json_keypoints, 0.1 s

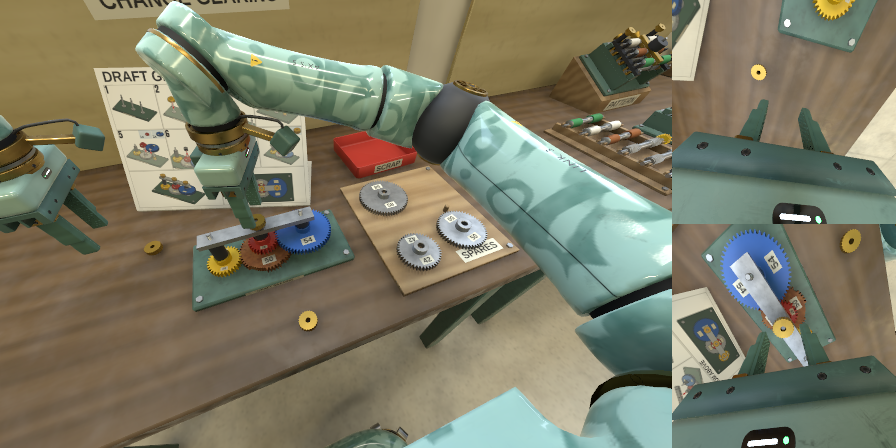R 529 8 129, -1 0 -100, -95 32 1, 44. L 567 245 126, 1 0 -100, -100 -1 -1, 44. Base. Camera 218 -27 412, 62 -23 -75, -35 -94 0
{"right": {"points": [530.8, 8.2, 248.7, 559.6, -2.3, 128.4, 499.4, 17.7, 128.9]}, "left": {"points": [566.5, 245.9, 245.7, 535.7, 245.0, 125.5, 599.2, 245.6, 125.9]}, "base": [0.0, 0.0, 0.000]}

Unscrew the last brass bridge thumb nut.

{"right": {"points": [530.6, 7.9, 244.2, 559.4, -2.6, 123.9, 499.2, 17.4, 124.5]}, "left": {"points": [566.7, 245.9, 245.4, 535.8, 245.0, 125.2, 599.3, 245.6, 125.6]}}
